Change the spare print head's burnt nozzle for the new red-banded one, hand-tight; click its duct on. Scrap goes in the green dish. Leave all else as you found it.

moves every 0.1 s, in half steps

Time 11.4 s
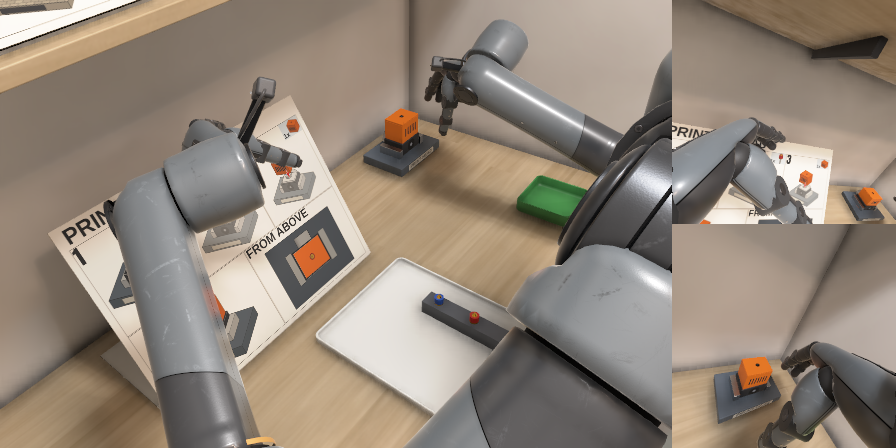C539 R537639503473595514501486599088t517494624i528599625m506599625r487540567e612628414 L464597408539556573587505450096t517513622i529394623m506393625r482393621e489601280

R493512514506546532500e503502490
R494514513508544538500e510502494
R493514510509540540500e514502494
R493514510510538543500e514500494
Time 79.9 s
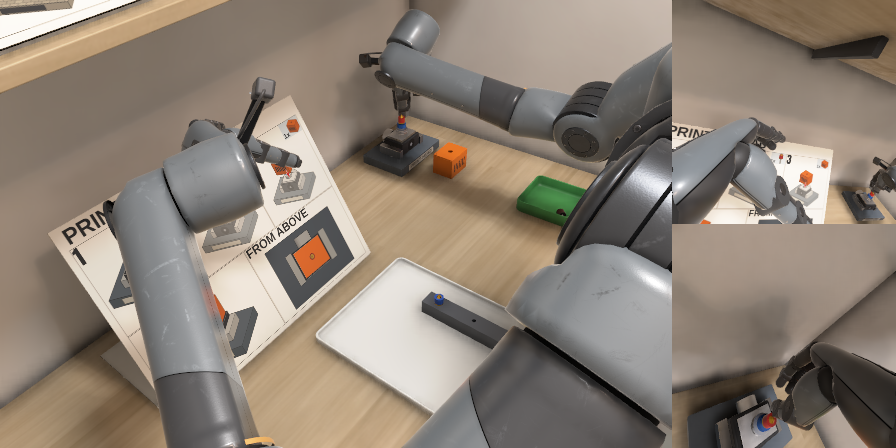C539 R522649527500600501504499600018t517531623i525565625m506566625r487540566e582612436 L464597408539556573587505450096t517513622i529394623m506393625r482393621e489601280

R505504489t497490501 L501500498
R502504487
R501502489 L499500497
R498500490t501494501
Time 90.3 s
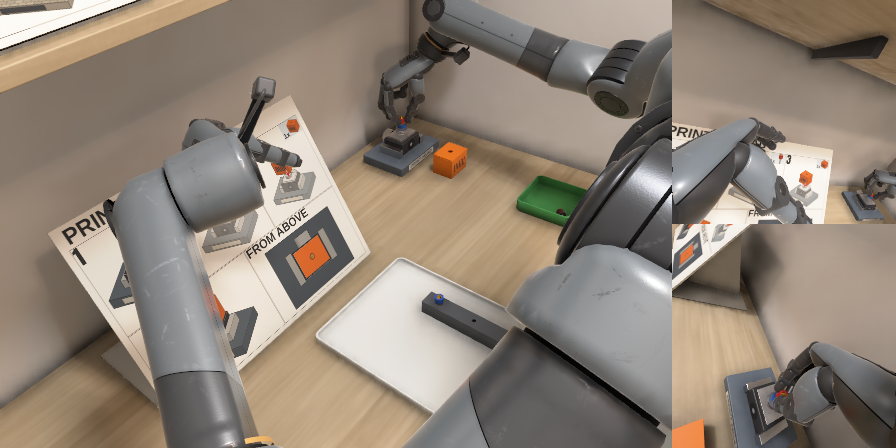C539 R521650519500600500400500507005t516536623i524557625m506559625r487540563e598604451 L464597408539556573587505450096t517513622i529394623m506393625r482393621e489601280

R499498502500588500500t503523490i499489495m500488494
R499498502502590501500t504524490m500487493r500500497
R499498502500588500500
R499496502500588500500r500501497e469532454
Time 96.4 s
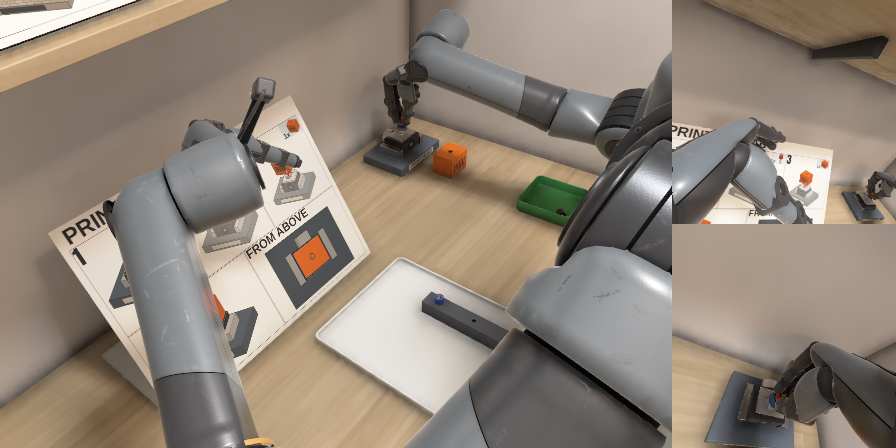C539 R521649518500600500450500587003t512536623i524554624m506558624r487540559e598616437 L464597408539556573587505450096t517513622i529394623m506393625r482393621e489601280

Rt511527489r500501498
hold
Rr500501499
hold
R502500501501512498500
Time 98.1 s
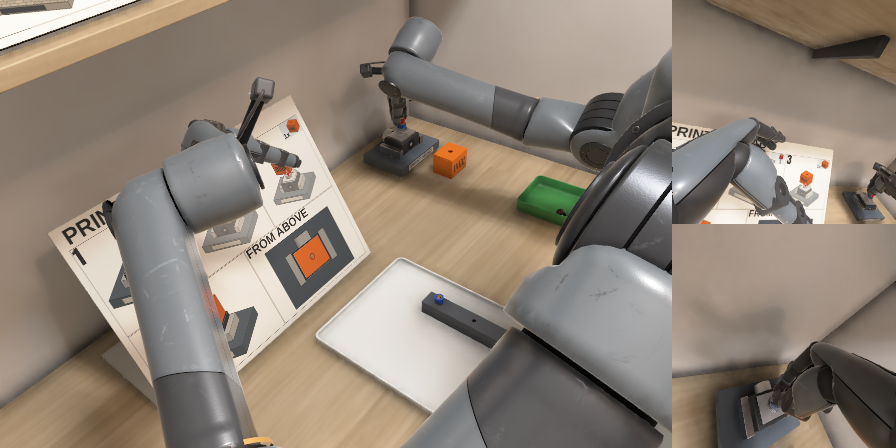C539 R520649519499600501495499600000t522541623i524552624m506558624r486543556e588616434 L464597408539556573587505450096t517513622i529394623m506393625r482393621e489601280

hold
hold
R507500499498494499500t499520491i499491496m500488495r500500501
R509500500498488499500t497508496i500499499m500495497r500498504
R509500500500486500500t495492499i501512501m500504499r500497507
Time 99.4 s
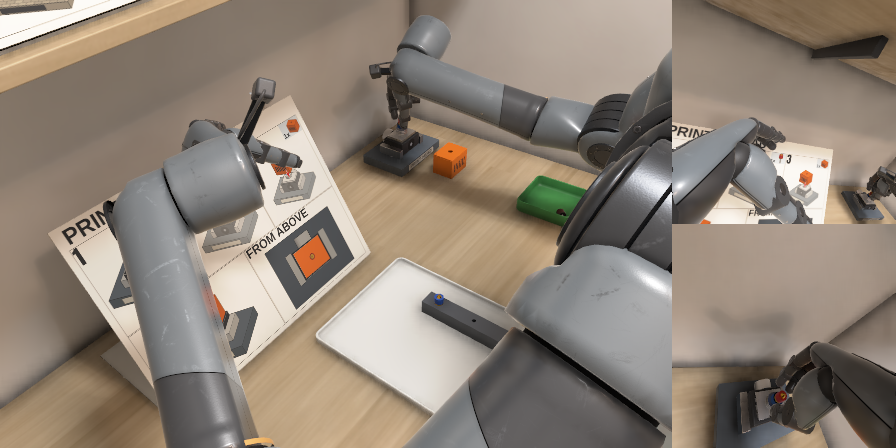C539 R521649519500600500485500599024t516526624i525567625m506567625r487540566e591617435 L464597408539556573587505450096t517513622i529394623m506393625r482393621e489601279

R500486500t500492500i501509500m500509500
R501474498502502501500t500486500i501514500m500514500
R508474493504510509500t500483500i502517500m500517500
R518486482509520518500t500482500i502517500m500517500 L500500500
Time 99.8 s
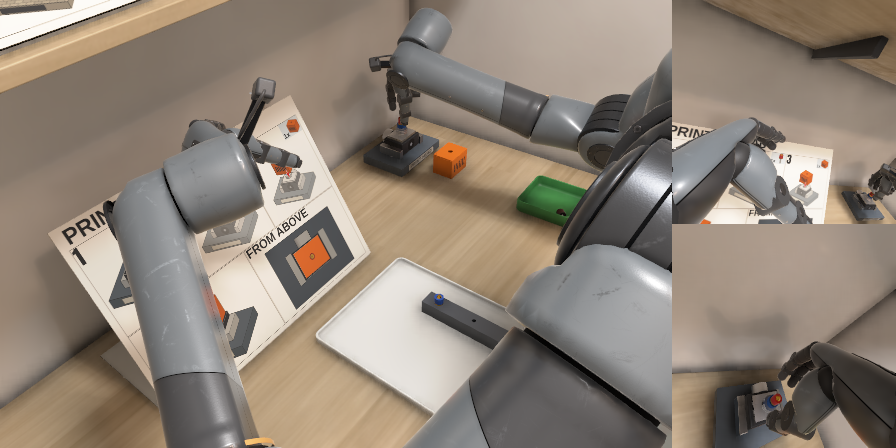C539 R521645518497600502488498599050t517514624i527580625m506581625r487540566e591617434 L464597408539556573587505450096t517513622i529394623m506393625r482393621e489601279

R528496476513526524500t500482500i502517500m500517500
R536504473514530525500t500486500i501513500m500513500 L502498501
R538512472515530528500e549534446
R538514470514530529500e561528454
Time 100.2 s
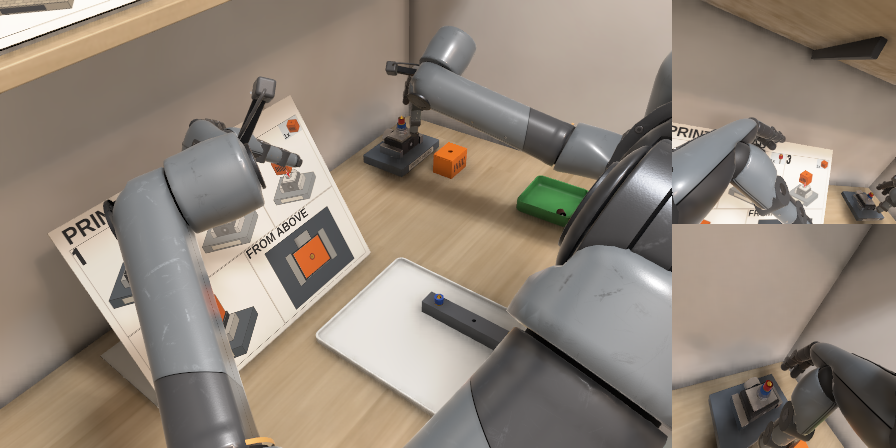C539 R527646513480597515510487599087t516495624i528599625m506598625r487540566e600625423 L464597408539556573587505450096t517513622i529394623m506393625r482393621e489601280

R538516468514528529500e558522451
R540516469514528529500e558518451
R541516467513526531500e562514452
R545516469513526531500e566508457
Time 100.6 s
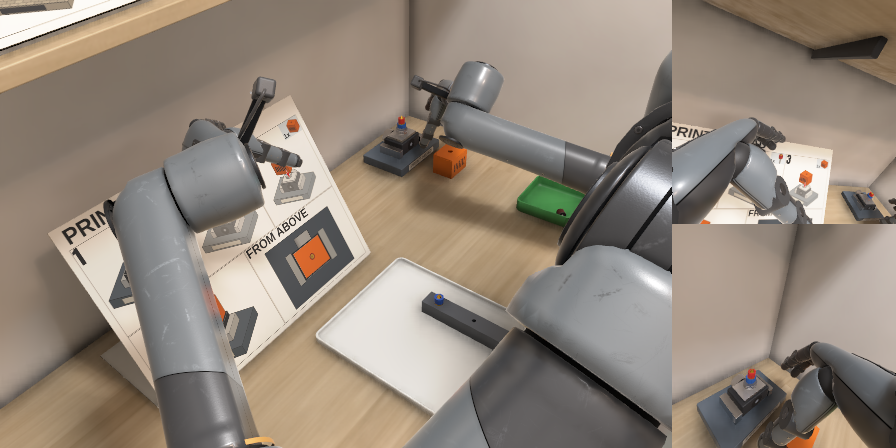C539 R535648507464588531533482592089t517494624i528599625m506599625r487540566e613629413 L464597408539556573587505450096t517513622i529394623m506393625r482393621e489601280

R546518467513524533500e565502454
R548520466512522535500e558502446
R553520466508522538500e562496448
R555522465507522539500e561492450
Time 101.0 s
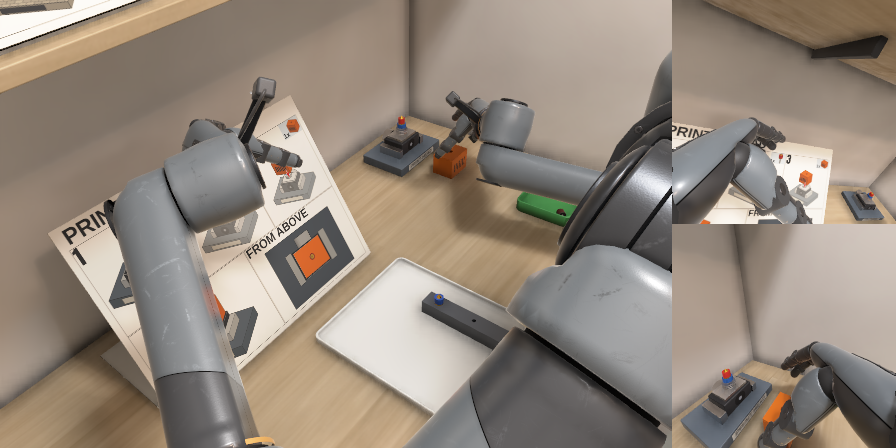C539 R545652500449573545553486583089t517494624i528599625m506599625r487540566e626629402 L464597408539556573587505450096t517513622i529394623m506393625r482393621e489601280

R554522467505518536500e550490444
R550524471502514532500e537492443
R536520482499510524500e529492465
R521518490498506517500e521492488
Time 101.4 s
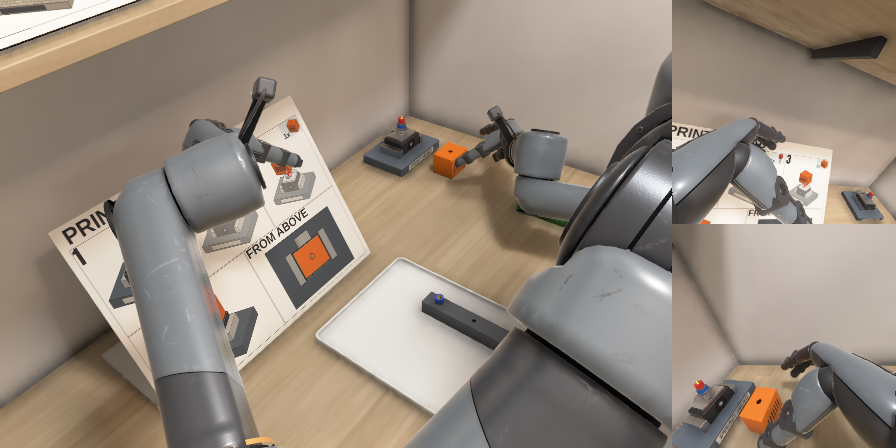C539 R555656494439559553564498577089t517494624i528599625m506599625r487540566e635627392 L464597408539556573587505450096t517513622i529394623m506393625r482393621e489601280

R508512497e512496499
R502506501499502502500e502498501
hold
hold
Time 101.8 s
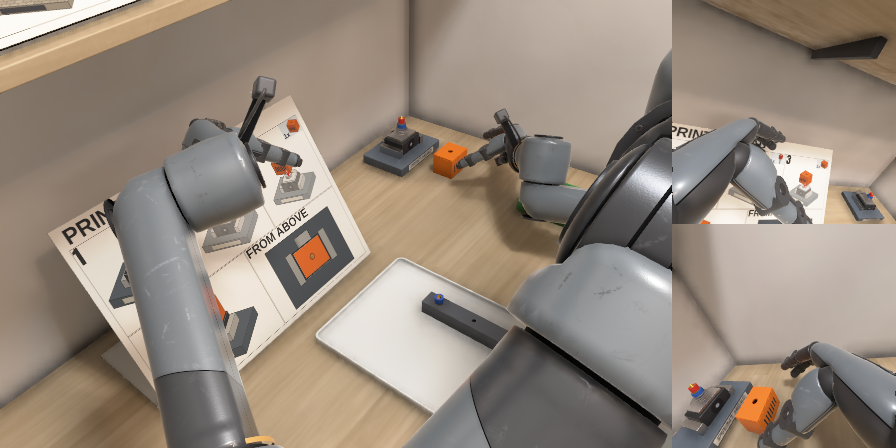C539 R556657494438557553565501576089t517494624i528599625m506599625r487540566e637626392 L464597408539556573587505450096t517513622i529394623m506393625r482393621e489601280

R490508506
R479518516
R470526525
R465528530501500498500t500502500i500499500m500498500
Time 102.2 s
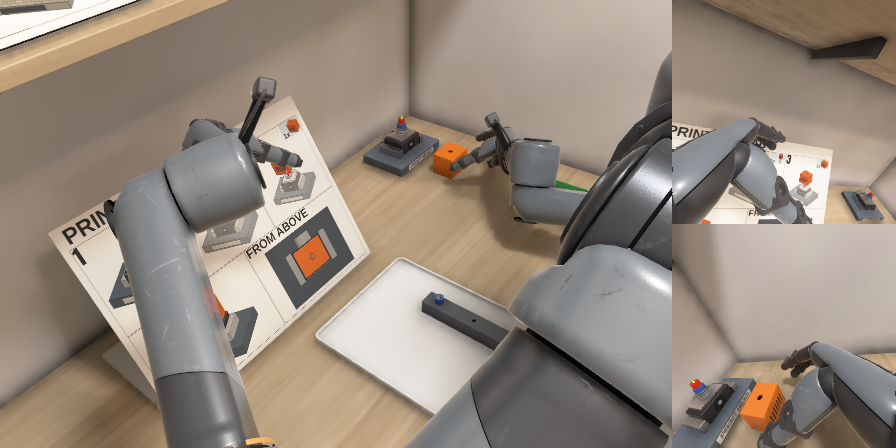C539 R552661497438557553565501576089t517494624i528599625m506599625r487540566e632628395 L464597408539556573587505450096t517513622i529394623m506393625r482393621e489601280

R469526527t500505500i500496500m500496500
R476522522m500496500
R482518518t500504500i500497500m500495500
R487514513t500504500i500497500m500495500
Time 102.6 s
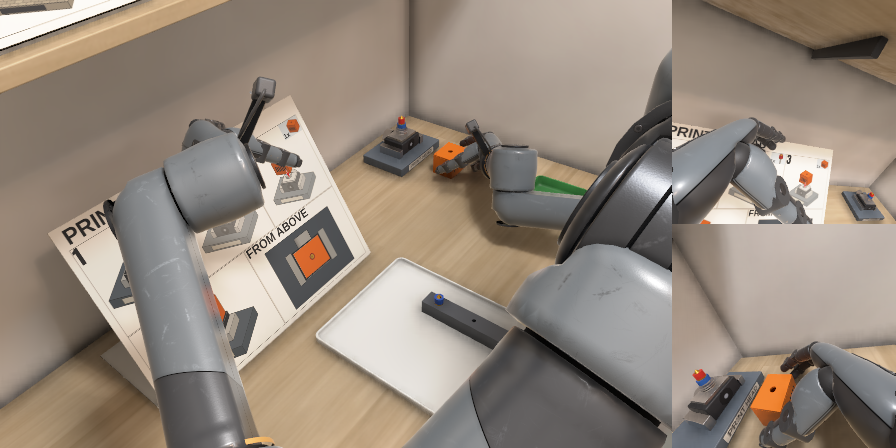C539 R546666502438557554565500576079t517499624i528595625m506595625r487540566e626629400 L464597408539556573587505450096t517513622i529394623m506393625r482393621e489601280

R492508507t500504500m500495500
Rt500504500i500497500m500495500
Rt500503500i500497500m500495500
Rt500503500m500495500
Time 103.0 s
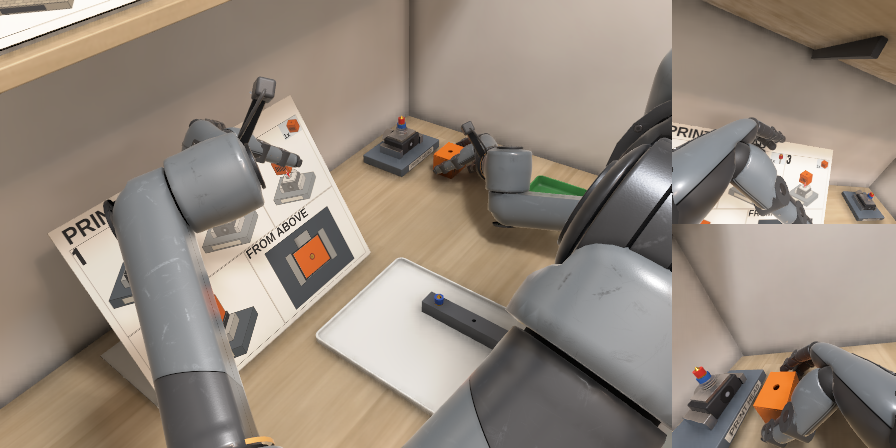C539 R545667503438557554565500576070t517504624i528591625m506588625r487540566e625629401 L464597408539556573587505450096t517513622i529394623m506393625r482393621e489601280

Rt500503500i500497500m500495500
Rt500503500i500497500m500495500
R498500499t500503500m500495500
Rt500503500i500497500m500495500
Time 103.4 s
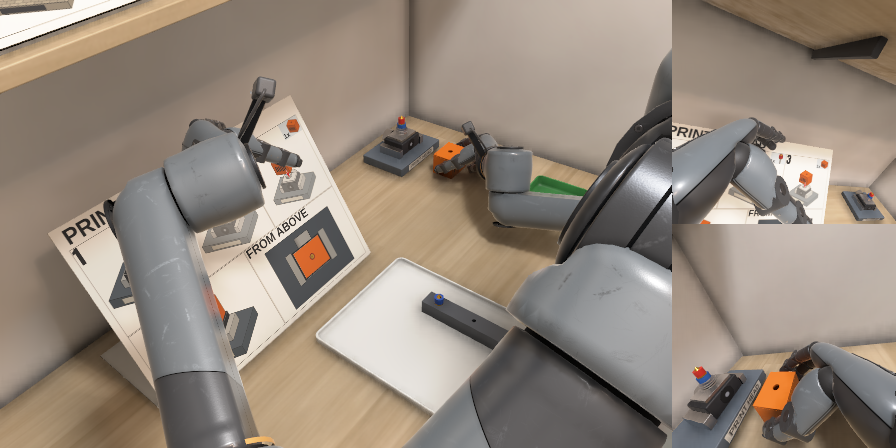C539 R545667503438557554565500576062t517507624i527588625m506582625r487540566e625629401 L464597408539556573587505450096t517513622i529394623m506393625r482393621e489601280

Rt500503500i500497500m500495500
Rt500503500i500497500m500495500
Rt500499500i500497500m500499500
Ri500497500
Ri500496500
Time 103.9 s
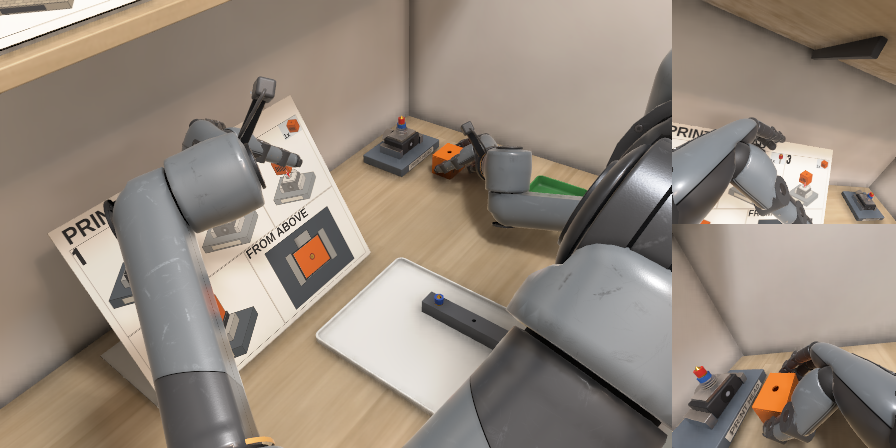C539 R545667503438557554565500576057t517507624i527583625m506579625r487540566e624629401 L464597408539556573587505450096t517513622i529394623m506393625r482393621e489601280

Ri500496500
Ri500496500
Ri500495500
Ri500495500
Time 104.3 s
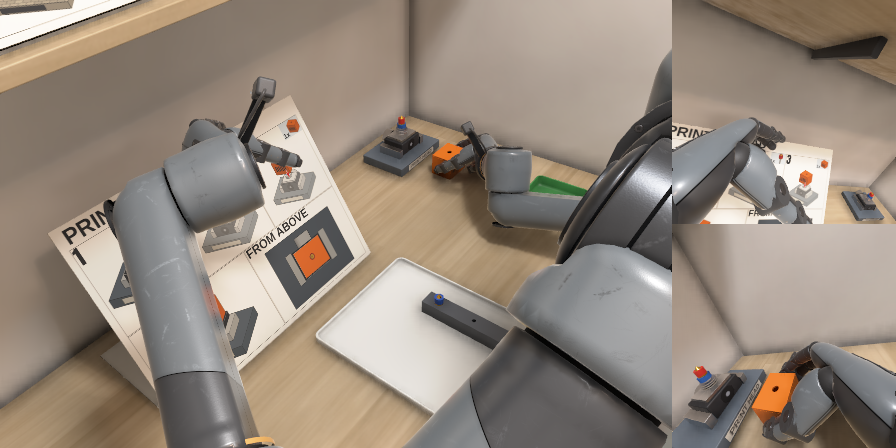C539 R545667503438557554565500576055t517507624i526578625m506579625r487540566e624629401 L464597408539556573587505450096t517513622i529394623m506393625r482393621e489601280

Ri499494500
Rt500507500i500497499m500496499
Rt501522498i499491498m500490497r500501498
Rt502536493i499485496m500484495r500500497
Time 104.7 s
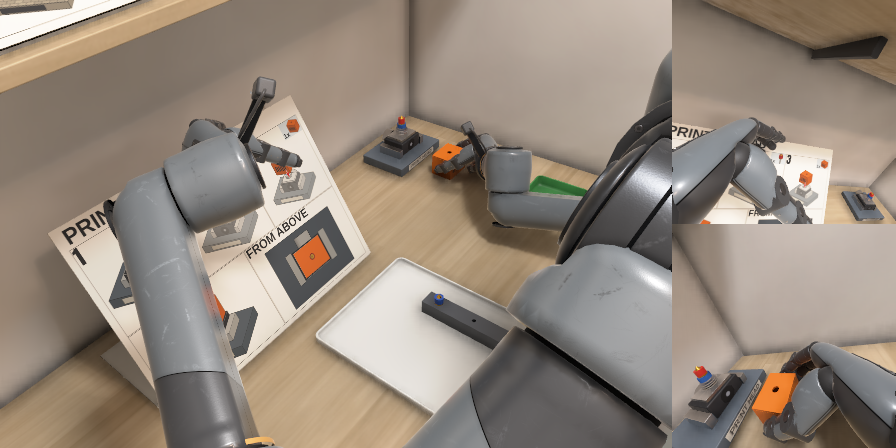C539 R545667503438557554565500576051t517509624i526576625m506576624r487540565e624629401 L464597408539556573587505450096t517513622i529394623m506393625r482393621e489601280

Rt503538492i499482496m500483495
Rt503539491i498480495m500481494r500500497
R502500501r500500497
Rr500500497
R502496501t504538491r500500497
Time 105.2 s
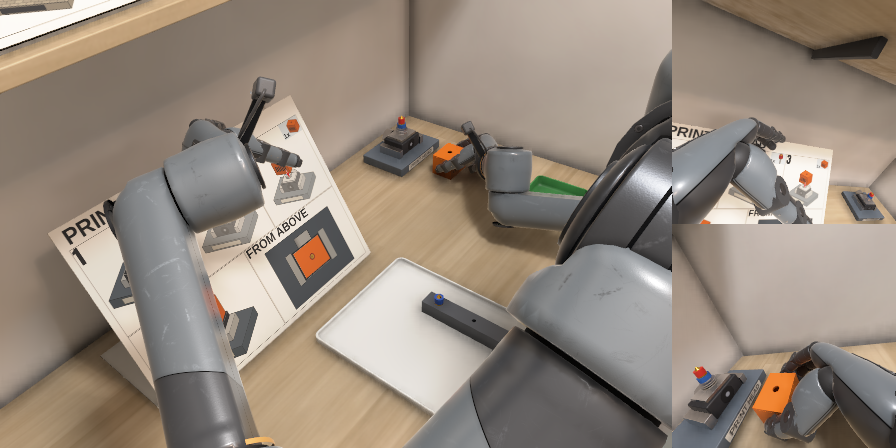C539 R545667503438557554565500576050t516510624i526576624m506576624r487540561e624629401 L464597408539556573587505450096t517513622i529394623m506393625r482393621e489601280

R500478500e505500503
R499458502r500501497e505500503
R487440507e496500509
R471428517e479502521
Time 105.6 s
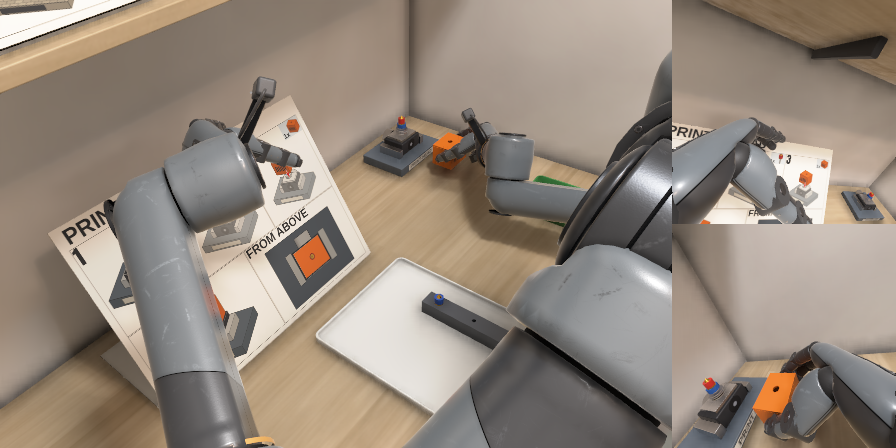C539 R544659504438557554565500576050t516510624i526576624m506576624r487541558e625629402 L464597408539556573587505450096t517513622i529394623m506393625r482393621e489601280

R448428532r500501499e454502538
R431436544e437500551
R424442549e429494558
R427448548
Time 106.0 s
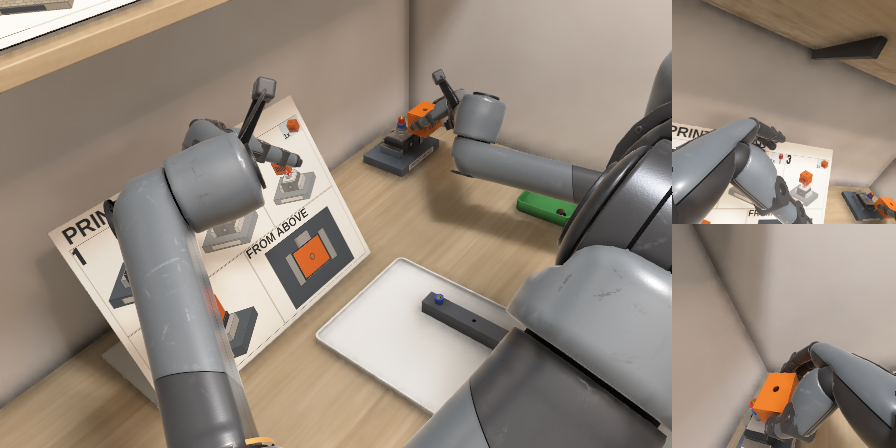C539 R531645512438557554565500576050t516510624i526576624m506576624r487542557e613629412 L464597408539556573587505450096t517513622i529394623m506393625r482393621e489601280

R444460537
R463476524
R485488513
L502500501
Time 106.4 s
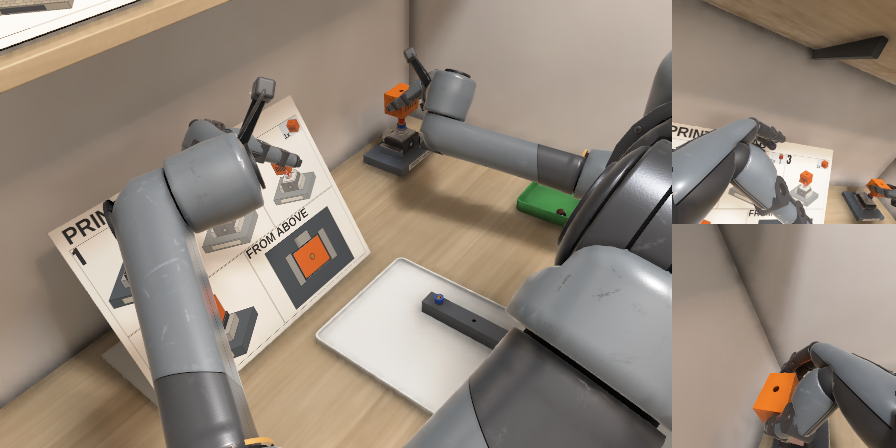C539 R522639518438558554565500576050t516510624i526576624m506576624r487542557e604627418 L464597408539556573587505451096t517513622i529394623m506393625r482393621e489601280

hold
hold
R501514503499498502500
R503528504
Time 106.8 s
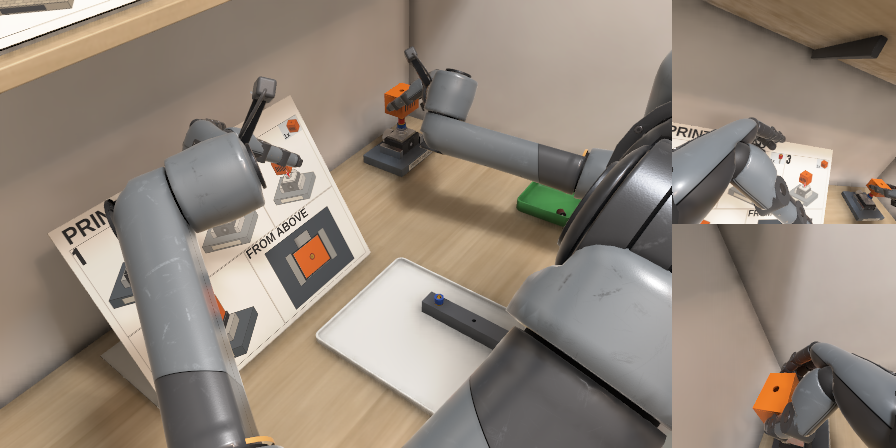C539 R522640518438557553565500576050t516510624i526576624m506576624r487542557e604627418 L464597408539556573587505450096t517513622i529394623m506393625r482393621e489601280

R503534504
R500534500499500502500 L501500498
R500532500
R500530500t505538491r500501499
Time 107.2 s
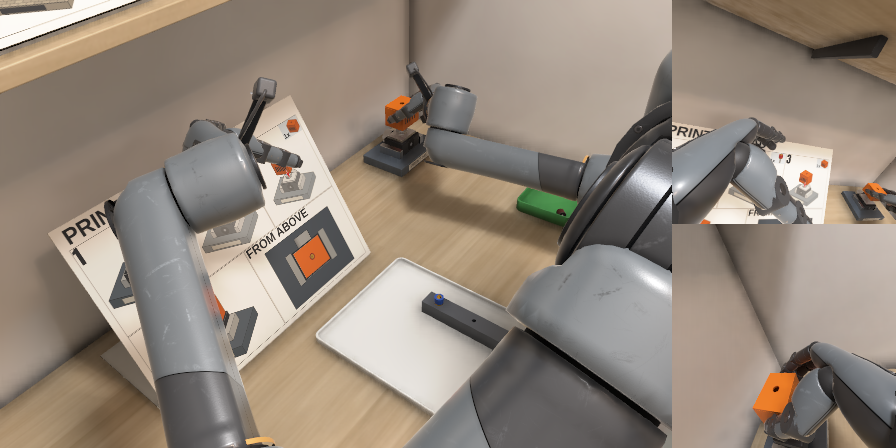C539 R523647519437557553565501576050t516510624i526576624m506576624r487542557e604627417 L464597408539556573587505450096t517513622i529394623m506393625r482393621e489601279

R500528500 L500498500
R500522500
R501512498
hold
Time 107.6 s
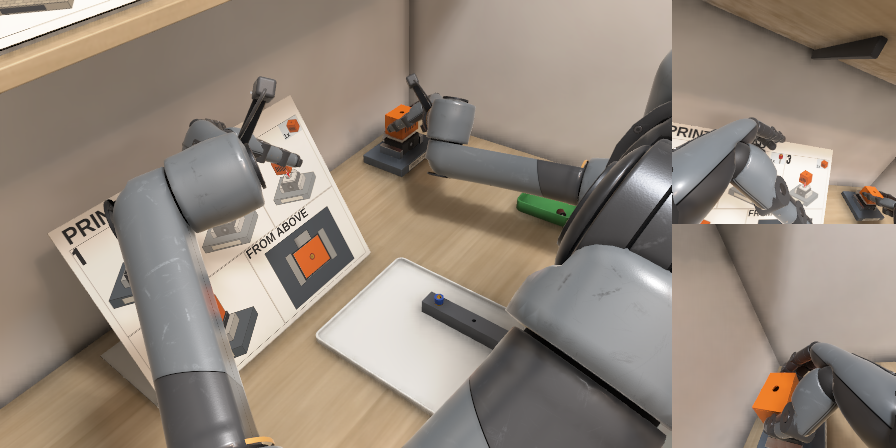C539 R523652519437557553565501576050t517510624i526576624m506576624r486543556e604627417 L464597408539556573587505450096t517513622i529394623m506393625r482393621e489601280

hold
R500500500
hold
R500504500e505498507
R500508500 L500500500
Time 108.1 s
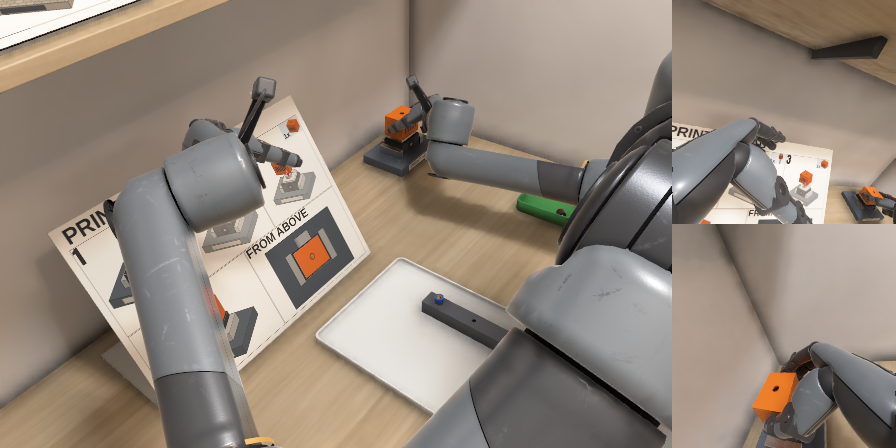C539 R523652519437557553565501576050t517510624i526576624m506576624r486543556e605627417 L464597408539556573587505450096t517513622i529394623m506393625r482393621e489601280

R502512501
R502512501
R502516501
R501516498
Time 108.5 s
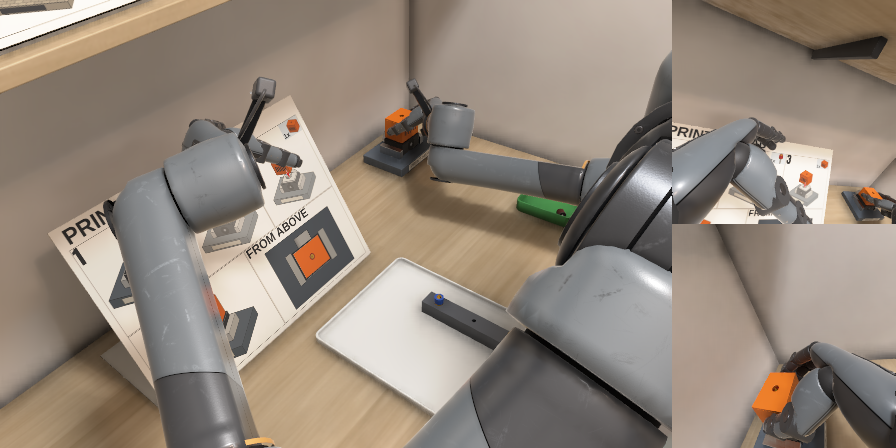C539 R523654519437557553565501576050t518510624i526576624m506576624r486543556e605627418 L464597408539556573587505450096t517513622i529394623m506393625r482393621e489601280

R503518499498500499500
R503524499
R501528498
R501532498
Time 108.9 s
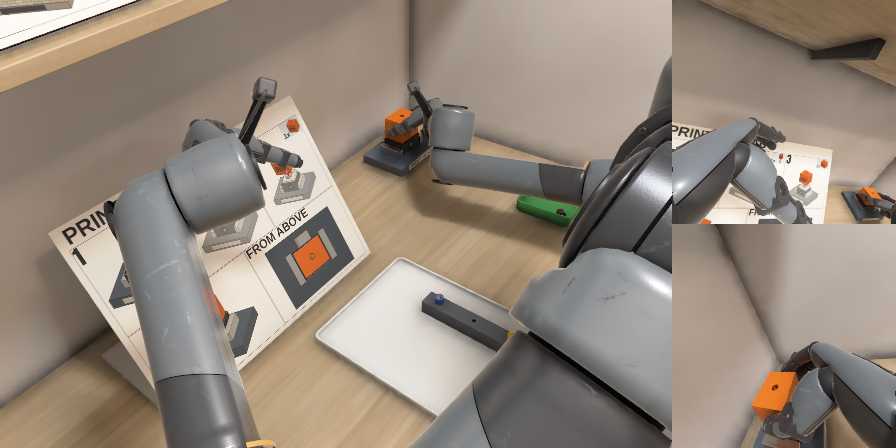C539 R523654519436556553564500577050t519511624i526577624m506576624r486543556e605627418 L464597408539556573587505450096t517513622i529394623m506393625r482393621e489601280

R501536498
R501538498
R501544498
R501548498
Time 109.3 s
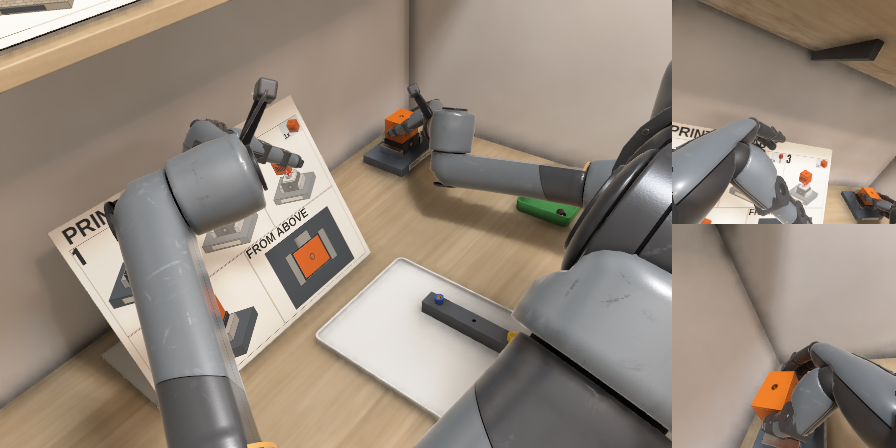C539 R523654519436555554564499577050t520511624i526577624m506576624r486543556e605627418 L464597407539556573587505450096t517513622i529394623m506393625r482393621e489601280

R497506505498500499500
L496504509
hold
hold
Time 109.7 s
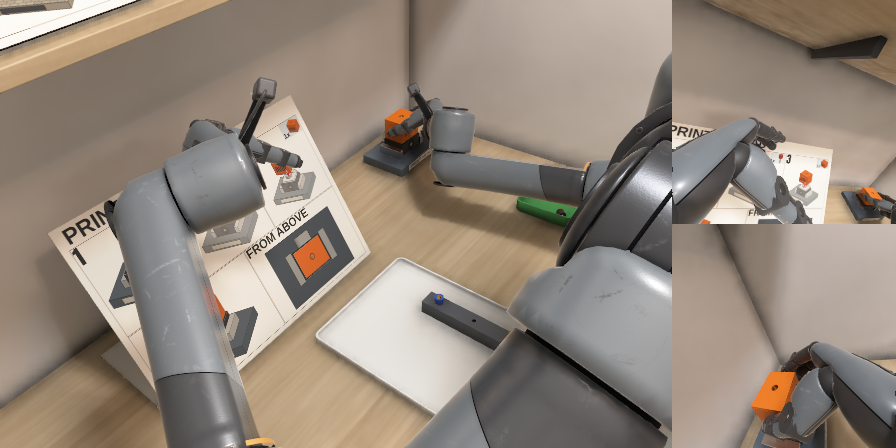C539 R523654519436555554564499577050t519510624i526576624m506576624r486543556e605627418 L464597408539556573587505450096t517513622i529394623m506393625r482393621e489601280

hold
hold
R498500504
R498496504
